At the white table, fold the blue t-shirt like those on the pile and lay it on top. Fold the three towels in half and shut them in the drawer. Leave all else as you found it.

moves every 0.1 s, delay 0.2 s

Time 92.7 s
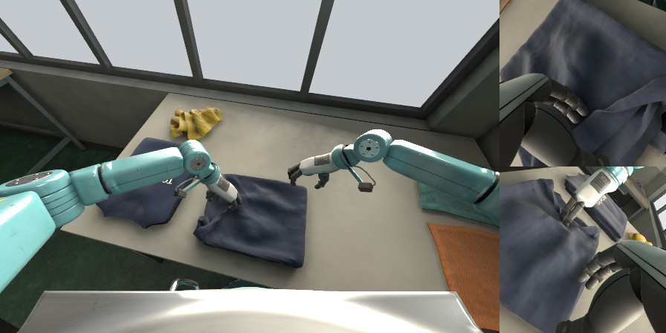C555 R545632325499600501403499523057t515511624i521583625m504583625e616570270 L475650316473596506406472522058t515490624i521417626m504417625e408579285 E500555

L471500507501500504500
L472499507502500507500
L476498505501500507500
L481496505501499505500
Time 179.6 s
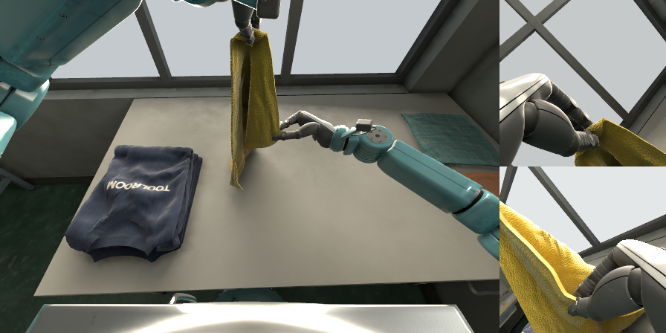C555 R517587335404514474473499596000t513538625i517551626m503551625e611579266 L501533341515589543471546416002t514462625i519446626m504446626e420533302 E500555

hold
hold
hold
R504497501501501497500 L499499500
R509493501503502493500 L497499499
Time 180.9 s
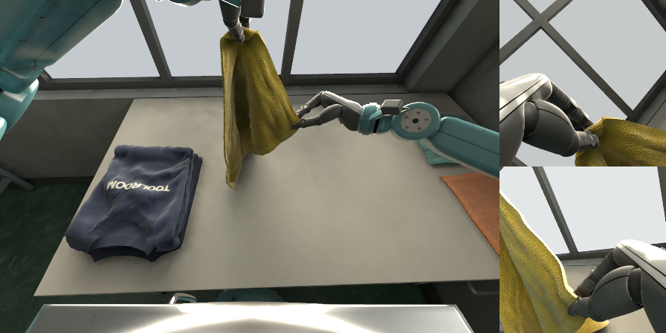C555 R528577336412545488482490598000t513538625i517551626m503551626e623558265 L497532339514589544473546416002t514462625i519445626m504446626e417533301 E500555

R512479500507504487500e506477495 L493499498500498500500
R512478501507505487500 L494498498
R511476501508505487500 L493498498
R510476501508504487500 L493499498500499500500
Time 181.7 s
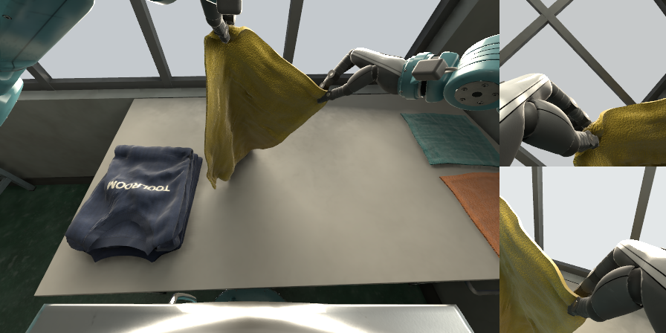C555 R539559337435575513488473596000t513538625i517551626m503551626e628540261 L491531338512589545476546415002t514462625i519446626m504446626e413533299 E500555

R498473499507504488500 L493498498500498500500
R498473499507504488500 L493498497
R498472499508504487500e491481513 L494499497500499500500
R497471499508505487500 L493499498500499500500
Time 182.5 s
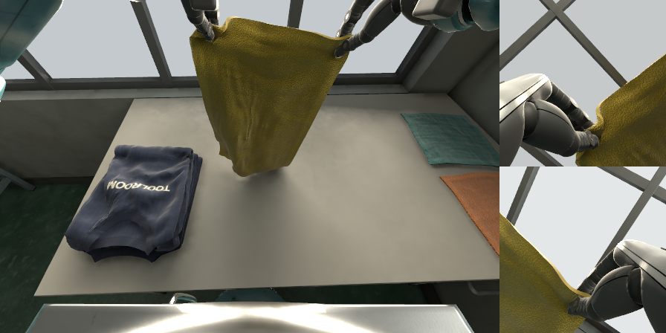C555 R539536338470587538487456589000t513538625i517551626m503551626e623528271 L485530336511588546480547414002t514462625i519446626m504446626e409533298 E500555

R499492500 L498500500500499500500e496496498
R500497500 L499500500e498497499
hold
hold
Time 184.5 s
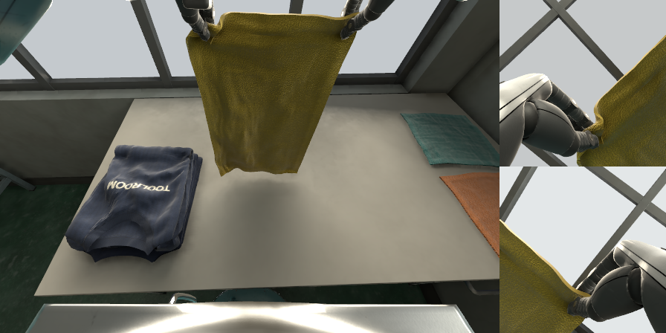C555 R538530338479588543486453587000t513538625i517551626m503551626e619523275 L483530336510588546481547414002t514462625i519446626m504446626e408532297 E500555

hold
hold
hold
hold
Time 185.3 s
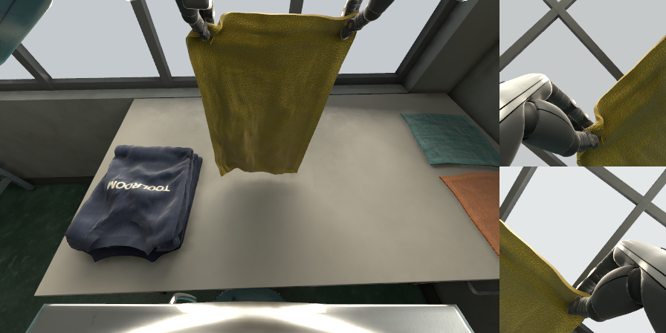C555 R538530338479588543486453587000t513538625i517551626m503551626e619523275 L483530336510588546481547414002t514462625i519446626m504446626e408532297 E500555

hold
hold
hold
hold
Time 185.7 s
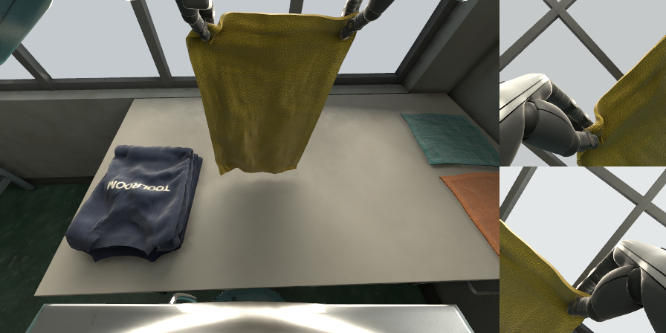C555 R538530338479588543486453587000t513538625i517551626m503551626e619523275 L483530336510588546481547414002t514462625i519446626m504446626e408532297 E500555

hold
hold
hold
hold
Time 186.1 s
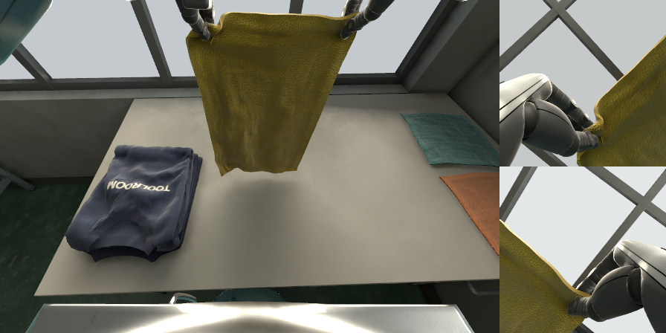C555 R538530338479588543486453587000t513538625i517551626m503551626e619523275 L483530336510588546481547414002t514462625i519446626m504446626e408532297 E500555

B499498500
B498492501
B496482501
B493472502
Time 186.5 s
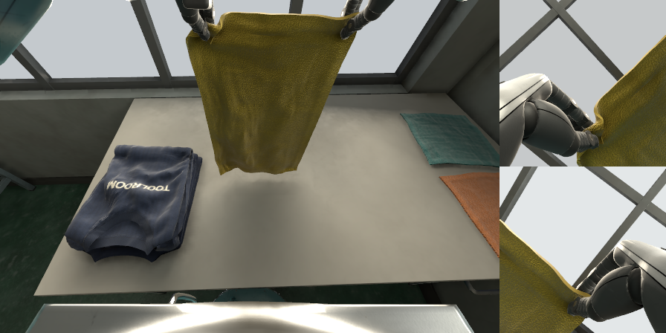C555 R538530338479588543486454588000t513538625i517551626m503551626e619523275 L483530336511588546481547414002t514462625i519446626m504446626e408532297 E500555

B490462502
B489454503
B487447503
B486442504
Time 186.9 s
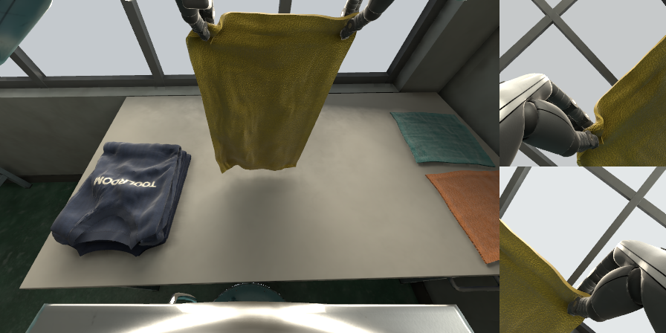C555 R538530338479588543486454588000t513538625i517551626m503551626e617523275 L483530336511588546481547414002t514462625i519446626m504446626e406532298 E500555

B485439504
B485437504
B484436504
B484436504
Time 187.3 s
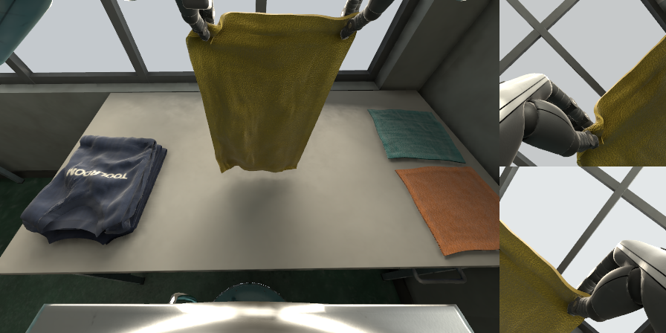C555 R538530338479588543486453587000t513538625i517551626m503551626e615523275 L483530336511588546481547414002t514462625i519446626m504446626e404532298 E500555

B485439504
B487444504
B488450503
B490457503
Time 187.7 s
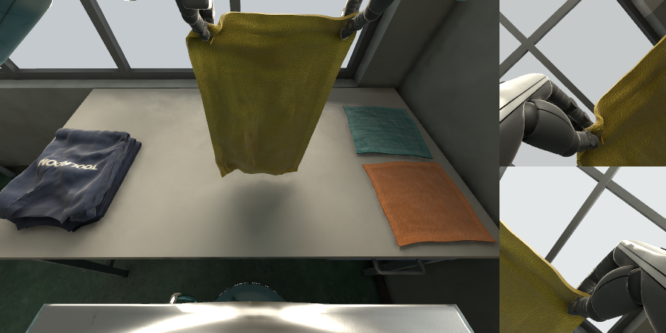C555 R538530338479588543487453587000t513538625i517551626m503551626e615523275 L483530336510588546481547414002t514462625i519446626m504446626e404532298 E500555

B491465502
B493475501
B496485501
B499494501
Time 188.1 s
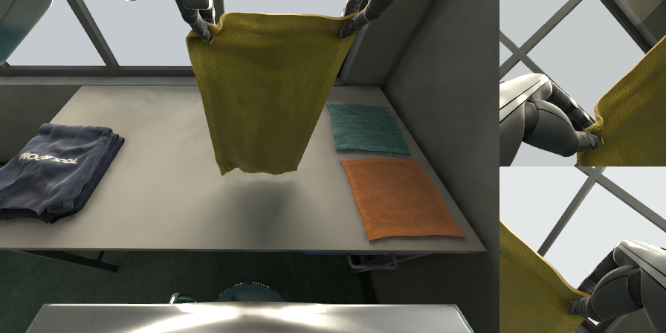C555 R538530338479588543487453587000t513538625i517551626m503551626e617523275 L483530336510588546481547414002t514462625i519446626m504446626e406532298 E500555

hold
hold
hold
hold
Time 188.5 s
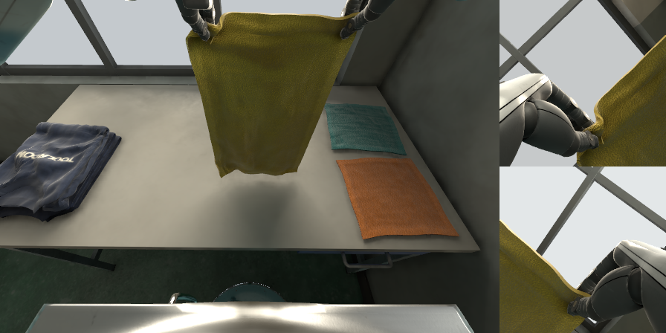C555 R538530338479588543486454588000t513538625i517551626m503551626e619523274 L483530336510588546481547414002t514462625i519446626m504446626e408532297 E500555

hold
hold
hold
hold
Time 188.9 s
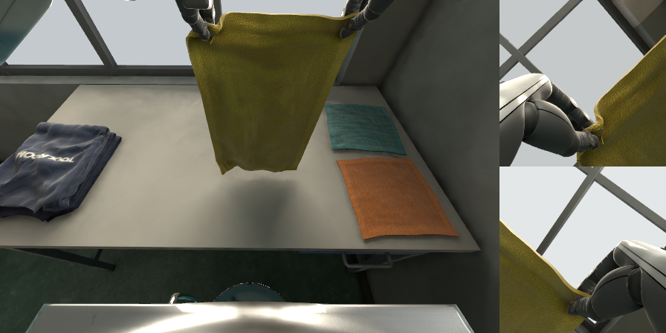C555 R538530338479588543486454587000t513538625i517551626m503551626e619523275 L483530336510588546481547414002t514462625i519446626m504446626e408532297 E500555

R500500500
hold
hold
hold
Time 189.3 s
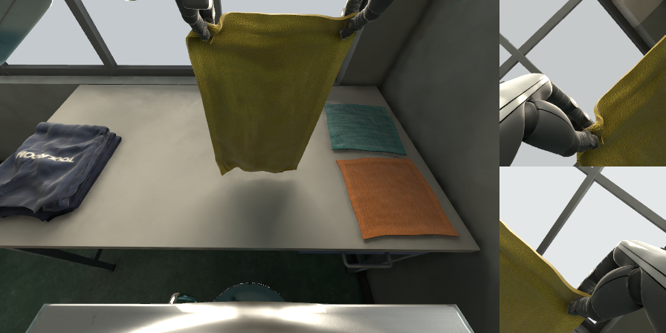C555 R538530338479588543486453587000t513538625i517551626m503551626e619523275 L483530336510588546481547414002t514462625i519446626m504446626e408532297 E500555

hold
hold
hold
hold
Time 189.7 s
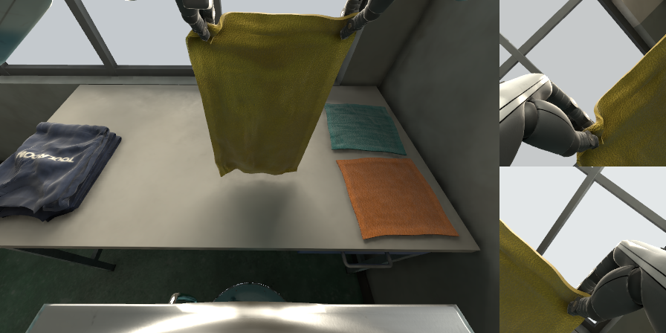C555 R538530338479588543486453587000t513538625i517551626m503551626e619523275 L483530336510588546481547414002t514462625i519446626m504446626e408532297 E500555

hold
hold
hold
hold
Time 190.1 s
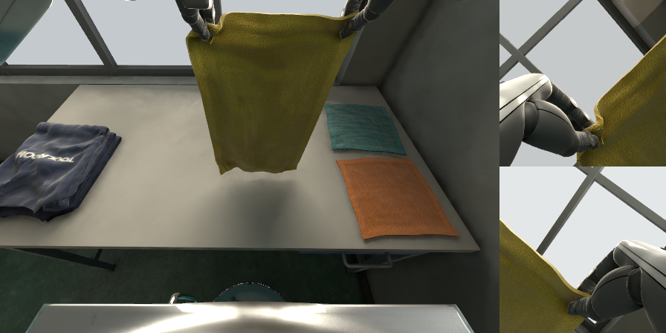C555 R538530338479588543486453587000t513538625i517551626m503551626e619523275 L483530336510588546481547414002t514462625i519446626m504446626e408532297 E500555

hold
hold
hold
hold
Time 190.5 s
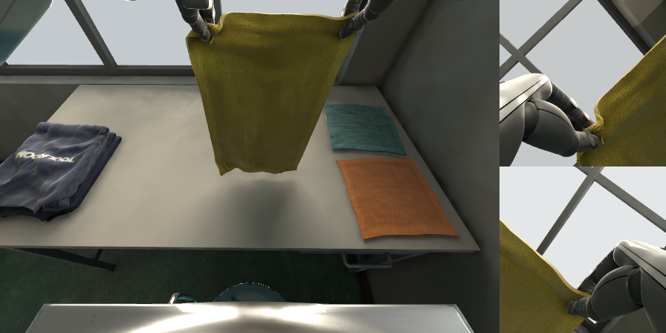C555 R538530338479588543486453587000t513538625i517551626m503551626e619523275 L483530336510588546481547414002t514462625i519446626m504446626e408532297 E500555

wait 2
R501499508501500500500 L501499508501500500500
R502498517502501500500 L502498518
R503498526502502499500 L502498528502500500500
R503497532503502499500 L502497534503500499500
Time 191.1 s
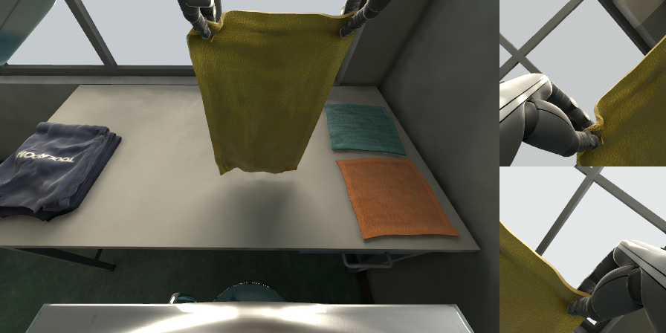C555 R538530340479587544487453587000t513538625i517551626m503551626e619523275 L484529338511588547481548414002t514462625i519446626m504446626e408532297 E500555

R503496534504502499500 L503497536504500499500
R504497535504502499500 L503498537504500499500
R504498535504502499500e490500510 L503499537504500499500
R503499535504502499500 L503499537504500499500
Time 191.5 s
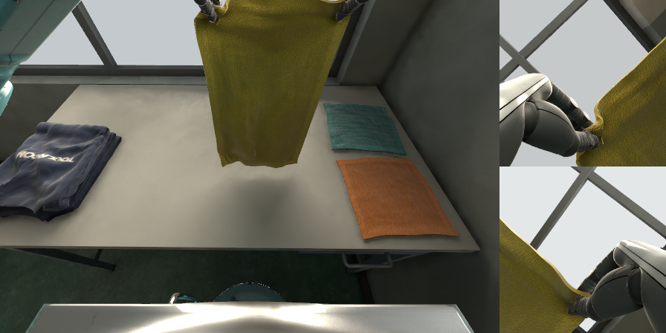C555 R540528354481586548489449585000t513538625i517551626m503551626e615524279 L485528352511586550481551416002t514462625i519446626m504446627e410534298 E500555

R503498535504502499500 L503499536504500499500
R503499535504502500500 L502500536503500499500e509500504
R503500535504502500500 L503500537503500500500e511499504
R503500535504502499500 L503499537504500500500e513500504
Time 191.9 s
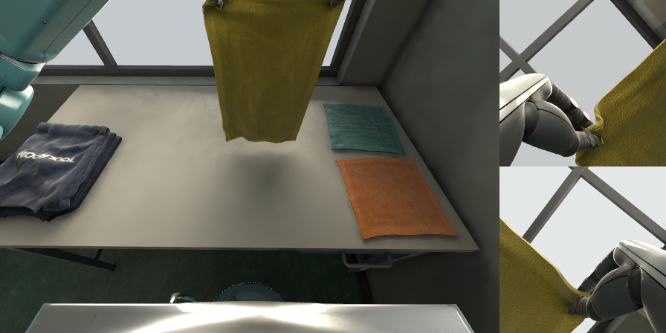C555 R541528369484583553490445583000t513538625i517551626m503551626e610525284 L486528368512583554482555419002t514462625i519445626m504445627e414536300 E500555

R503499535504502499500 L503499536504500499500e514500504
R503500535505502499500 L502500536504500499500
R503501536505502499500 L502500537504500499500
R504501538505501500500e481500512 L503501538505500499500
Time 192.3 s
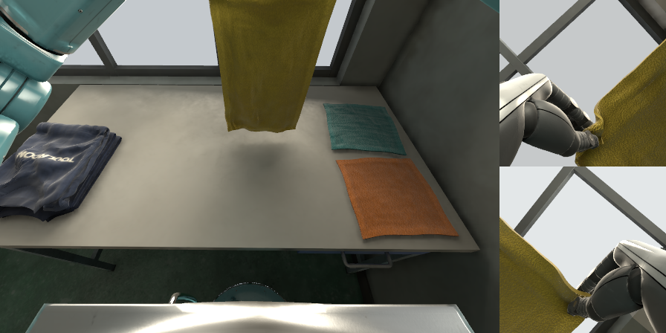C555 R542527384486581557492441581000t513538625i517551626m503551626e604526289 L487528384513581557482559421002t514462625i519445626m504445627e420535302 E500555

R504503540505501500500 L503503540505500499500
R504506540505501500500 L503507540505500499500
R503512530504500500500 L502511530505500499500
R502516515503500501500 L501516514
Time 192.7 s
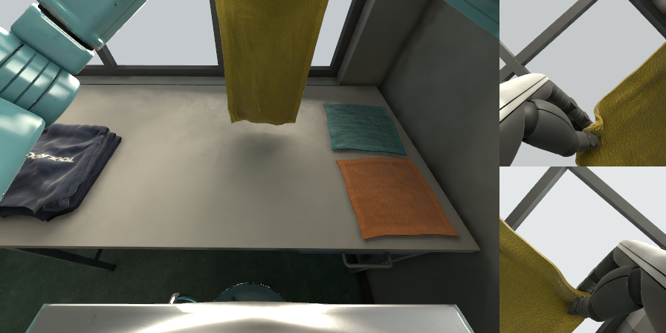C555 R544529401488577563493436577000t513538625i517551626m503551626e596527295 L489529400514577562483563424002t514462625i519445626m504445627e429534304 E500555

R501521495501500500500 L500522495
R500527481499500500500 L500527481499500500500
R500529475497500500500 L500529475497500501500e478519496
R501528474496500500500 L500528474496500501500e480516495
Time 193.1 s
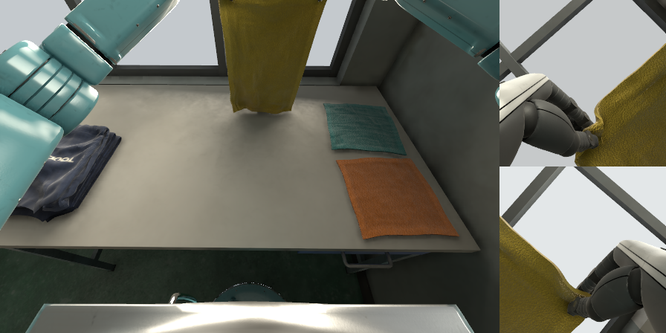C555 R544536404487576564493435575000t513538625i517551626m503551626e592531297 L489536404515575564483566427002t514462625i519445626m504445627e432538304 E500555

R501526474495500499500 L500527474495500501500e483515495
R501526473494500499500 L500526474494500501500e486514495
R501525473494500499500 L500524474494500501500e487512495
R501523473494500500500 L501523473494500502500e488511495
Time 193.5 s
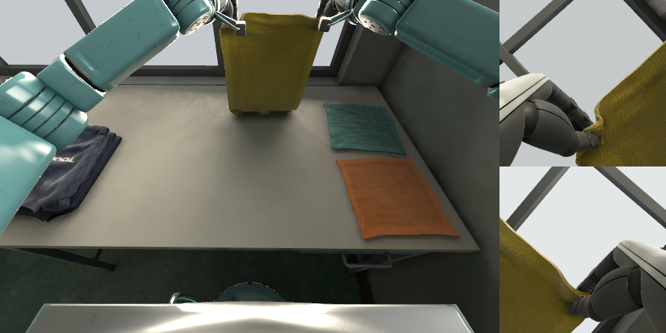C555 R544548393488579560493439579000t513538625i517551626m503551626e601537292 L489549393514579559482561423002t514462625i519445626m504445627e424546302 E500555

R501523472494500500500 L500523472494500502500e489510495
R501524472493500499500 L500524473494500502500
R500524473494500499500 L500523473494499501500
R500524474494500499500e512504490 L500524473493499501500
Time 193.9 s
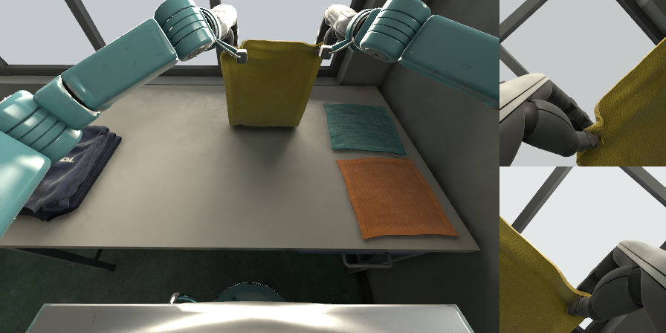C555 R545559381488584553493446584000t513538625i517551626m503551626e607541288 L489559381512584553481554418002t514462625i519445626m504445627e418552300 E500555

R501524474494500499500e510503491 L501524474494500501500
R501524473494500499500e509504491 L501524474494500502500
R501524473494500500500 L500524473494500502500
R501524473494500500500 L500524473494500501500
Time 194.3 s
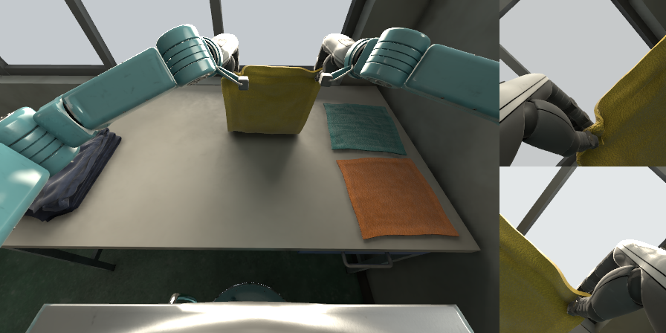C555 R545569369489588546492453588000t513538625i517551626m503551626e612543283 L490569369511588545481547414002t514462625i519446626m504446627e415557297 E500555

R501525474494500499500 L500525474494500501500
R500524474494500499500 L500525474494500502500e495508495
R500524474494500499500 L501524474494500502500
R501524474494500499500 L501524474495500501500
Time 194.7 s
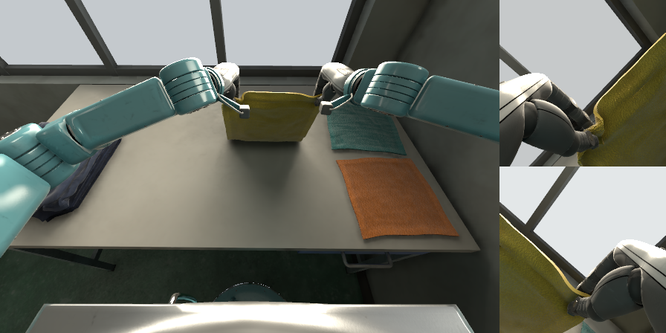C555 R545580357489592538492461592000t513538626i517551626m503551626e616546279 L490580357509592538480539410002t514462625i519446626m504446626e413562295 E500555

R501525474494500499500 L500524474495500501500
R501525474494500499500 L500524474494500502500
R501524474494500500500e505504492 L500525474494500502500
R501525474494500500500 L501525473494500502500
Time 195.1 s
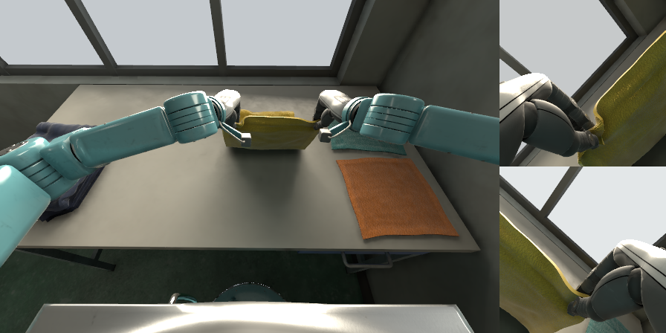C555 R545591345490595530491469595000t513538626i517551626m503551626e618550276 L490590345507595531479532407002t514462625i519446626m504446626e411566292 E500555

R500525474494500499500 L500525474494500501500
R500525474494500499500 L500525474494500501500e498510493
R500525474494500499500 L500525474494500502500e499509494
R501525475494500499500 L500525475494500502500e500511493
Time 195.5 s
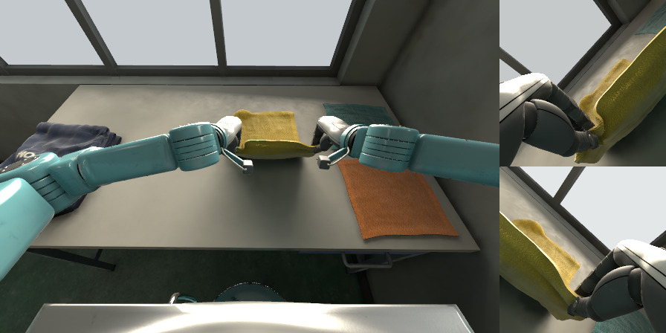C555 R545601334491597522491477597000t513538626i517551626m503551626e620553272 L490601334505597523479523405002t514463625i519446626m504446626e411572289 E500555

R501526474494500499500 L500525475494500501500e500513492
R501526475494500499500 L500526475494500501500e500513492
R500525474494500500500 L500525474494500502500e501512491
R501524475494500500500 L500525474494500502500e502512491
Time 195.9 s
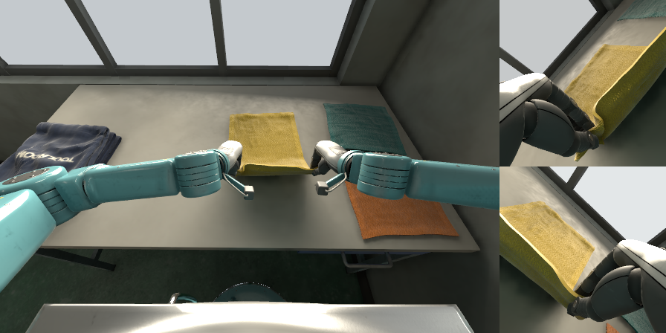C555 R545612322492599514491485598000t513538626i517551625m503551626e621556269 L490612322504599514478515404002t514463625i519446626m504446626e410577285 E500555

R501525474494500499500 L500525474494500501500e501512490
R501525473494500499500 L500525473494500501500
R500524472495500499500 L500523473495500502500
R501522473496500499500 L501522473496500501500
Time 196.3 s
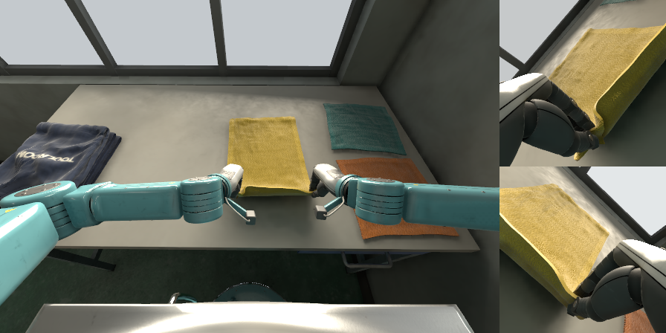C555 R545623311492600506491494599000t513538626i517551625m503551626e621561266 L490623311502600506478506403002t514463625i519446626m504446626e411582281 E500555

R501518478497500500500 L500518478497500501500
R500512485498500500500 L500512485
R500506493 L500506492
R500502498
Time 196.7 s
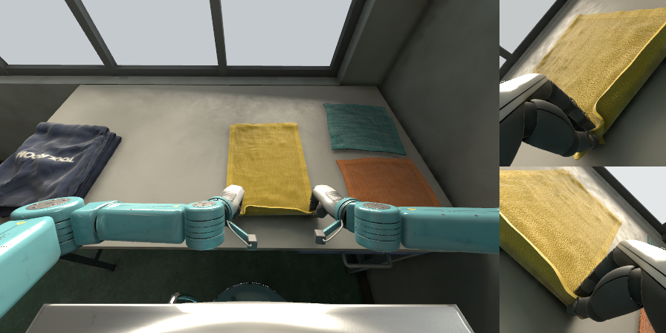C555 R545632301493600500491499600000t513538626i517551625m503551626e622565263 L491632300500600501478501402002t514463625i519447626m504446626e411588277 E500555

hold
hold
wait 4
R501501500499500499500 L499502500499500500500
R500503500499500498500t503516494i503491496m501500498 L499503500t502484494i501506497m500502498
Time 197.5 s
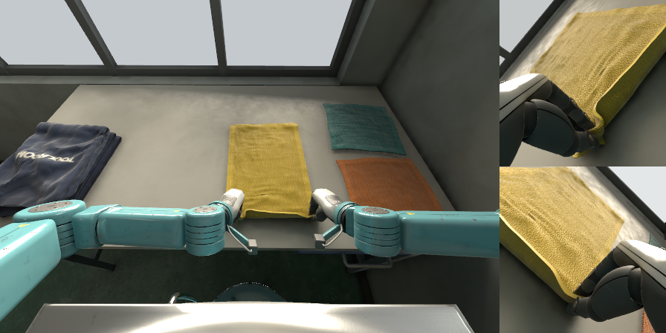C555 R545633299493600500491500600000t513538626i517551625m503551626e621566262 L491632299500600501478501402002t514463625i519447626m504446626e411589276 E500555

R500503499t502495499i504508501m500515501 L500503500t501505498i502488500m500488499
R500502498500500499500t502480499i503523501m500526500e499499503 L500502498t501521499i502480500m500475500
R501500496498500499500t501476499i502527499m500525500 L501501496498500500500t501525500i501476500m500478500
R500499495496500500500t500479499i501522499 L501500494496500501500t500520500i500482500m500485500
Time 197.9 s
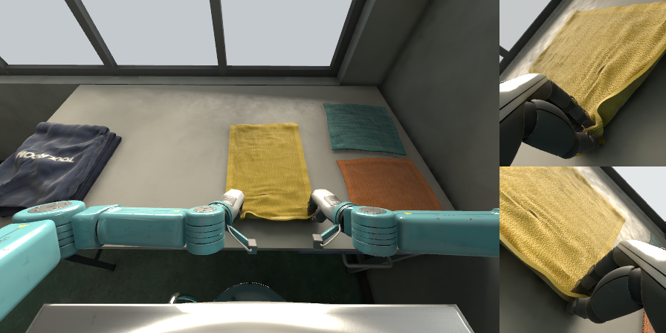C555 R546634299495600499491501600004t514537625i520554626m504558626e621567263 L490633299500600500478500402007t515464624i521442625m504441625e411589275 E500555

R500500493495500500500t500490500 L501499493495500501500t500508500
R500499492495500499500t500497500i500503500 L501498493495500501500i500497500e502498504
R500498493495500499500 L501498492494500501500
R500498493494500500500 L501498492494500501500
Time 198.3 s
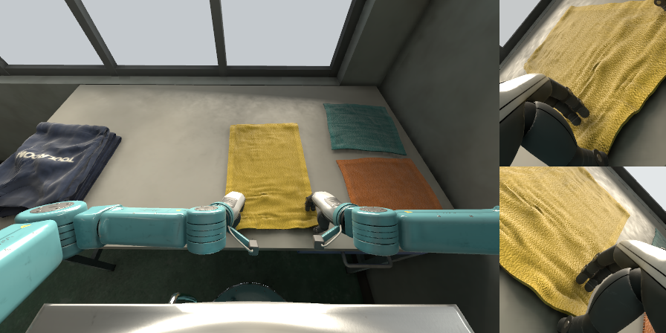C555 R546633296495600493491506599050t515514624i521579625m504579625e621566264 L491633296499600494478494403050t515486625i521421626m504421626e412589275 E500555

R501498492493500500500 L501498492493500502500
R501497490493500499500 L501498490493500502500
R500498488494500499500 L501498488494500501500
R500499486495500499500 L501499486495500501500
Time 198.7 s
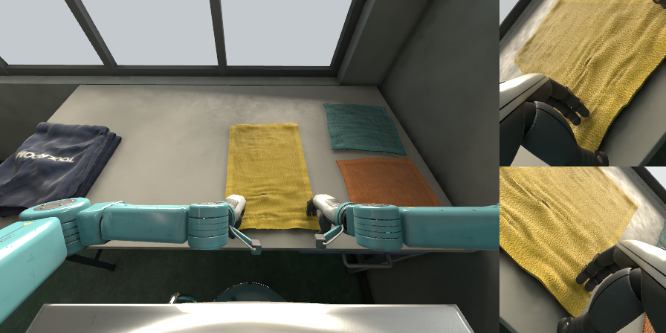C555 R546633293496599484491515598050t515514624i521579626m504579625e621564264 L491632292497599485478484404050t515486625i521420626m504421626e414589277 E500555

R501499486495500500500 L501499486496500501500
R501498489495500500500 L501498489496500501500
R500493497496500500500 L500493497496500501500
R500487506 L499487506497500501500
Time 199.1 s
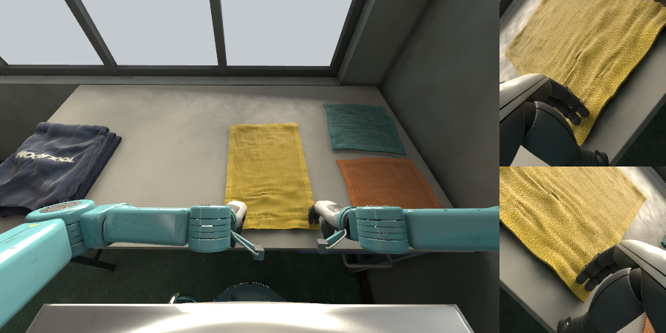C555 R546632287497597477491523597050t515514624i521579626m504579625e621564264 L491632286495597478479477405050t515486625i521420626m504421626e415590276 E500555

R504483519 L494482518499500500500
R508481530501500500500 L489481529502500500500e488482512
R512482537503500500500 L484483536503500499500
R513486537504500500500e504484502 L482486536504500499500
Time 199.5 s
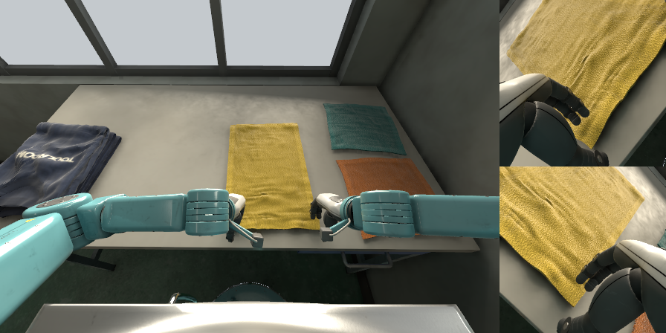C555 R547626291497597474491525596050t515514624i521579626m504579625e622561265 L490626291495597475479475406050t515486625i521420626m504421626e415588278 E500555

R509492524 L488491523
R503497509
L500500501
hold
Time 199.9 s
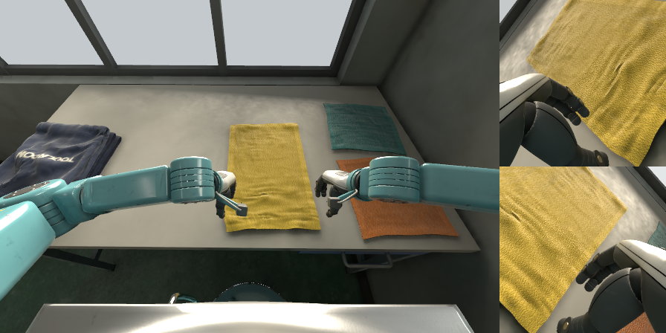C555 R552621303497597478491522597050t515514624i521579626m504579625e624555266 L484621303496598479479479405050t515486625i521420626m504421626e409581281 E500555

hold
hold
B496502495
B485508482
B471515466
